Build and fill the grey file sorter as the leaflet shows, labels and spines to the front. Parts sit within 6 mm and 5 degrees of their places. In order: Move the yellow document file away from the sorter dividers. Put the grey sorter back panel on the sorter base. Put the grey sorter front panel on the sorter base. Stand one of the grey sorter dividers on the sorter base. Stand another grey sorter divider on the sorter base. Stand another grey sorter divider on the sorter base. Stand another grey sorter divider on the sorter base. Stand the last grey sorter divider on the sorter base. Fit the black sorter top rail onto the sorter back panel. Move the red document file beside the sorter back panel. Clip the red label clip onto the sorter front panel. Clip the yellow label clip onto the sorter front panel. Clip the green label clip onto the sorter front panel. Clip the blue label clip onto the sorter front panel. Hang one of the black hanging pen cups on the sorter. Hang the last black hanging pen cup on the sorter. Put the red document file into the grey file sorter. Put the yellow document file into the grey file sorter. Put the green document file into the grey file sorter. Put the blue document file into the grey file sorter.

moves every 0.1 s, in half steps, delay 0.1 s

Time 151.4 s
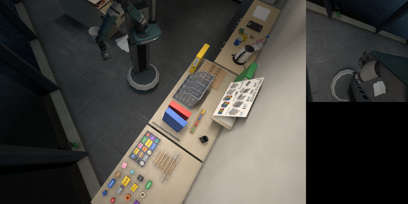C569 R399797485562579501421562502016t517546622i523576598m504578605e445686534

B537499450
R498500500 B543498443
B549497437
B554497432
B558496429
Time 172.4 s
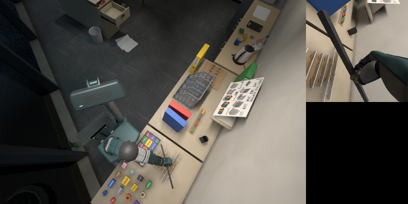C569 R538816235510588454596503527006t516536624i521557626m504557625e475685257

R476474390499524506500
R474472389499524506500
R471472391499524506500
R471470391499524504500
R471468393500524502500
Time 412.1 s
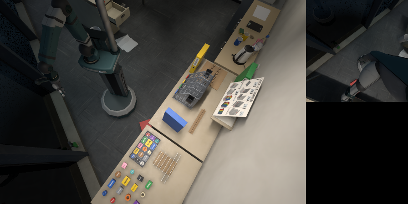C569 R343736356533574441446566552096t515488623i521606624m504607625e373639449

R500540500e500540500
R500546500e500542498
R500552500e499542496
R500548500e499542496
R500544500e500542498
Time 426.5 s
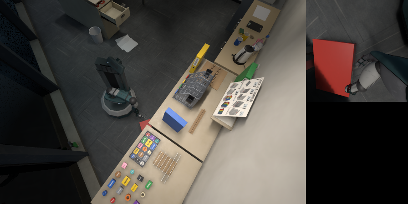C569 R478999394588534466464593503069t515505625i521589625m504589625e449904412

R507540493
R505536493
R504532491
R500530488500502500500
R495518481500506500500
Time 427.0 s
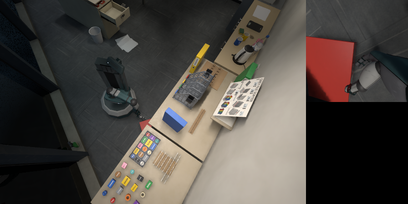C569 R481999392588535466464593503069t515505625i521589625m504589625e449915411

R490506476500506500500
R486500475500508500500
R482498476500508500500
R478498474500508500500i502500500
R479498472500506500500
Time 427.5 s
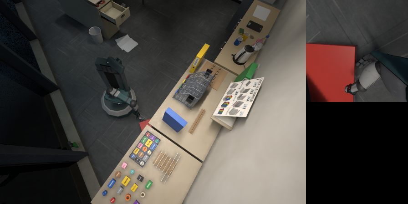C569 R478999387586535462464593506070t515505625i519590625m504589625e447918408

R479498472498506500500i503499500
R479498472498508500500
R481500472498508500500
R483500470498508500500i502498501
R483498468498508500500
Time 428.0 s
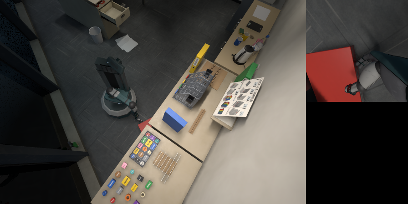C569 R472999381583536456464593508070t515505625i521590625m504589625e444917403

R483498468498508500500
R485498469498508498500i502498500
R487498469498508498500
R488498467498506500500i502497500
R488498467498506500500
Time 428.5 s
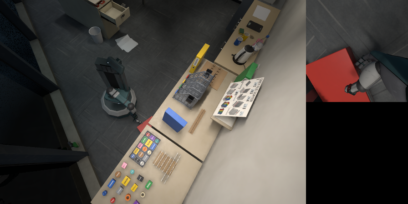C569 R467999374579536450465593511070t515505625i522590625m504589625e440917398

R488498467498508498500
R489498470498508498500i500496500
R490498468498506500500
R490498468498506500500i499496500
R490498468498506498500
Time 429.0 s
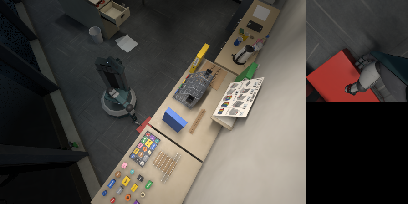C569 R463999366576536445465593513070t515505625i522590625m504589625e437917393

R490498468498506498500
R493498474498506500500
R496498479
R498498487
Ri499500501
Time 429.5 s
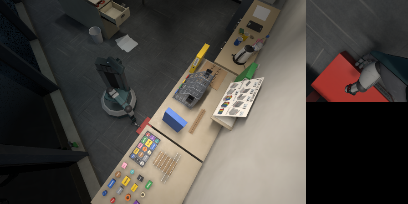C569 R460999360573536442466593515069t515505625i522587625m504590625e434917390

hold
Rm500498501
R503498494i500501500
R501498492498502498500
R502498490i500502499m500498500
R500498488498502498500
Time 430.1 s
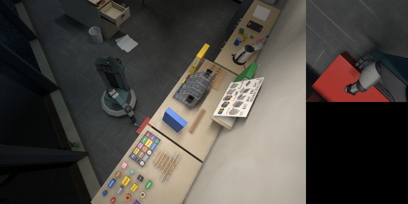C569 R460999359572536441466593515070t515505625i521588626m503590626e433917390

R501498486m501497500
hold
hold
hold
R501492494m501497500
R501484494
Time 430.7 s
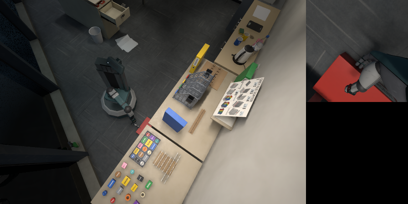C569 R459999358572536441466593515070t515505625i521589625m504590625e433917389

R501478494m501496500
R503474496
R503472496
R503470496m500495500
R505472497
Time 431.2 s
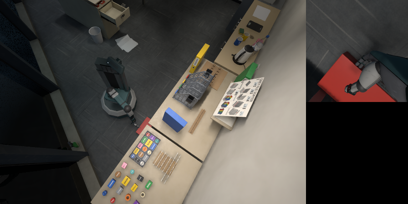C569 R459999358572536440466593515070t515505625i521589625m505591625e432912389

R505472497m500495500
R502480500m500499500
R502484498m499503500
R500492500500500500500
hold
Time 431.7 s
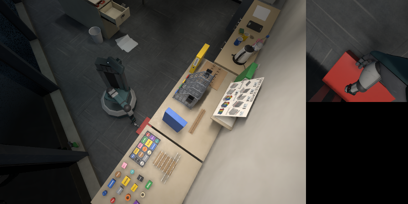C569 R460999357572535440467593514069t515505625i521589625m504588625e432907389

R500500500m500501500
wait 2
R497506506
R494514509
R492524513
R491528515
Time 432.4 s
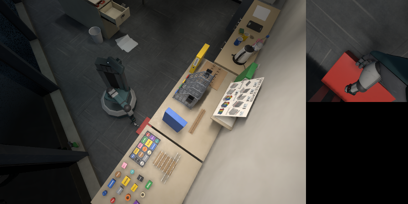C569 R459999358572535440467593514070t515505625i521589625m504589625e432908389

R496530509
R502532502
R502534498500500500500
R503532496
R505524497
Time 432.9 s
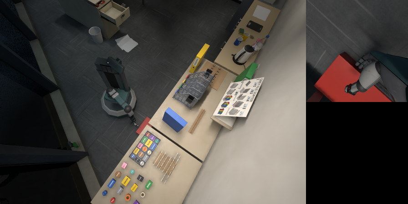C569 R459999360572535440467593514070t515505625i521589625m504589625e433916390

R509514496
R511506494500498500500
R510500492
R512498492
R512498492
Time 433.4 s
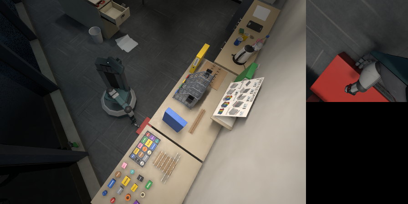C569 R460999359573536441466593515070t515505625i521589625m504590625e433920390

R510498492
hold
hold
R507494493m500499502
R507490493
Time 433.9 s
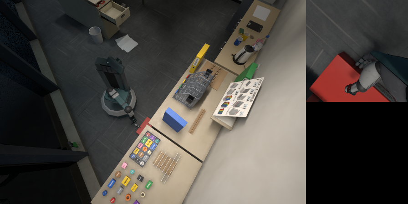C569 R460999359572537441465593515070t515505625i521589625m504590624e433919390

R507486493
R505486493m500496501
Rm500493500
Rm500491500
Rm500489500
Rm500488500
Ri501499500m501487499
R507492497m501486499
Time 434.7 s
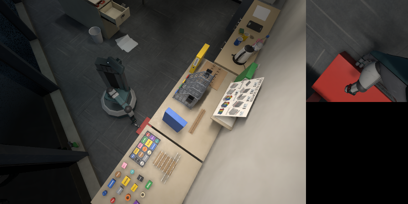C569 R460999359572536441466593515073t515505625i521590625m504595626e433918390

R507488497m501486499
R505484497m500487499
R505484495m500488499
R507486495i499500500
R507486495
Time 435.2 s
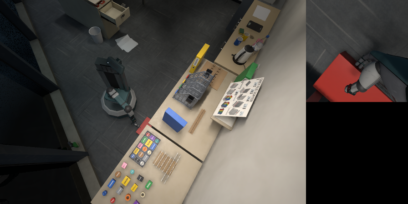C569 R460999359572536441466593515070t515505625i522589625m504589625e433916390

hold
hold
hold
R500492500t500488500i500512500m500504501
R493488505t500484499i500514500m499512502
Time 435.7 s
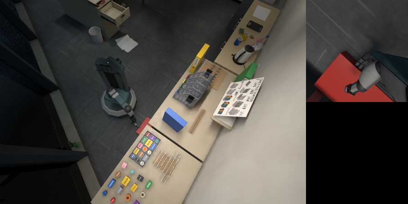C569 R460999359572536441466593515069t515504625i521589625m504588625e433914390

R486486510500502500500t500486498m499516501
R481488515504502503500i500506499m500514499
R491492504512500510500t500497499i500503499m500508499
R503498494521500520500
R512502488524500525500
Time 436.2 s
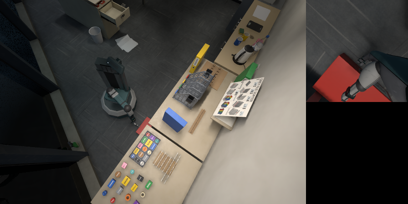C569 R457999361570543443461590520096t515488623i521605625m504605626e433910390

R513502486526500525500
R513504486526500525500
R515502486526500525500
R515504486526500525500
R514504488526500525500
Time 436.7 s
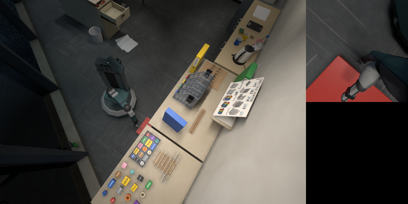C569 R460999358559567455444574537096t515488623i521603625m504606626e432905390

R510504490521500520500
R508500491516500515500
hold
R502500498
hold
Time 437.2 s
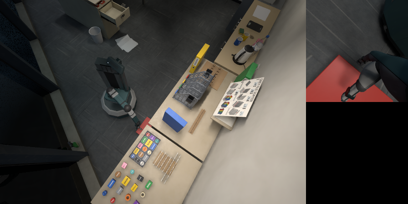C569 R462999356547582467434557548096t515488623i521603625m504606626e433909390

hold
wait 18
R502506500
R502514498
R502522498
R505526497
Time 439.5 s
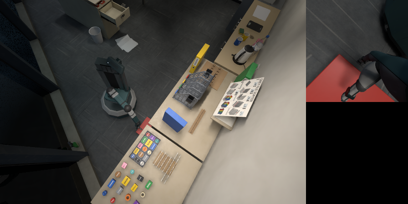C569 R462999356547582467434557548096t515488623i521603625m504606626e433911390

R507526497500498500500
R507526497
R507522497
R505516497
R505510497500500500500
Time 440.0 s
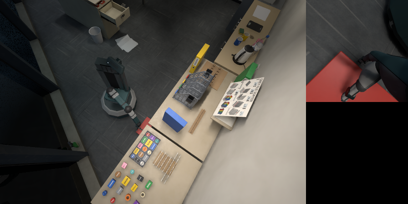C569 R464999355547582467433557548096t515488623i521603625m504606626e433918390

R503506496
hold
hold
Rm501500500
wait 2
R505502497
R507502495
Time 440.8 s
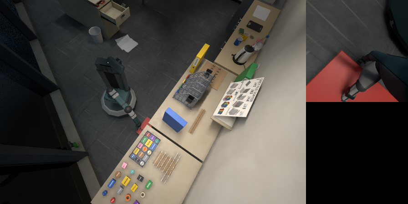C569 R464999355546582468433557548096t515488623i521603625m504606625e433920390

R509502494
R511502494
R509502494
R509502494
R509502494
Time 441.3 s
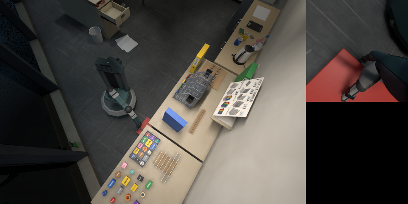C569 R466999354546583468433556548096t515488623i521603625m505607625e433921390

R507502497498498498500m500498501
Ri500502499
hold
Ri501502499
hold
Rm499499500
Ri500503499
hold
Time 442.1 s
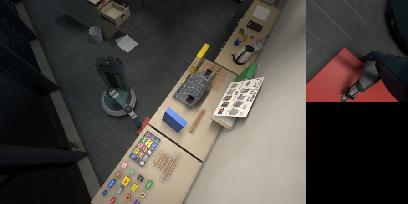C569 R467999353547583468432556548096t515488623i521605625m505607625e433922390

R505502497
R505500495
R505496497i500499500m499498501
R502490498
R502484500i500498501
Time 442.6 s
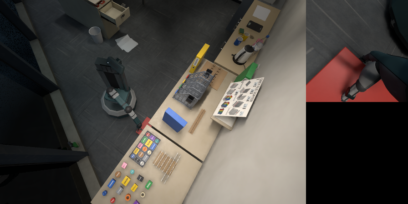C569 R467999353547583468433556548096t515488623i521607624m504608625e433922390

R500480500m500497501
R500478498m500497501
R500476500
R500478500
R500482500
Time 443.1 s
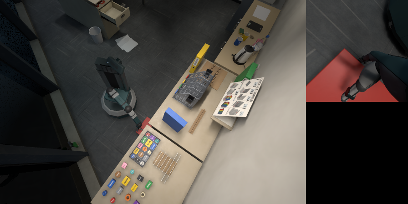C569 R467999353547582468433557547096t515488623i521606624m503607626e433917390

R500488500m501497500
hold
hold
R500500500
R500506500
R500512500
